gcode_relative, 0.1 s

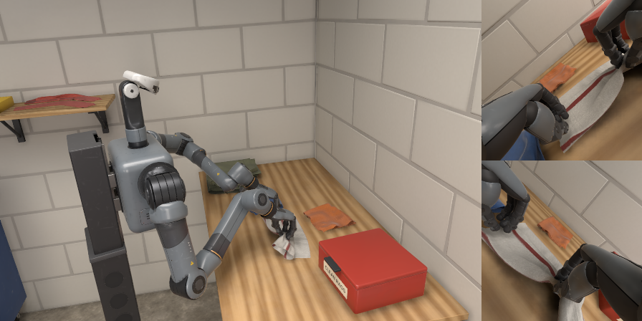R 504 -147 55, 9 2 -100, 100 -3 9, 0, tips 17 36 124, 24 51 125, 6 51 126, -13 48 121. L 539 23 48, 5 -5 -100, -93 36 -6, 4, tips 16 -38 121, 24 -58 125, 6 -59 125, -14 -60 122. Base. Camera -120 -1192 844, 38 85 -37, 90 -43 -6

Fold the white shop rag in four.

T1 G91 G1 X0.1 Y0.4 Z3.3
T2 G91 G1 X-3.0 Y-1.3 Z-0.5 A-0.3 B-0.4 C0.0 S44.3
T2 M100 (thumb) 0.3 -1.0 0.1
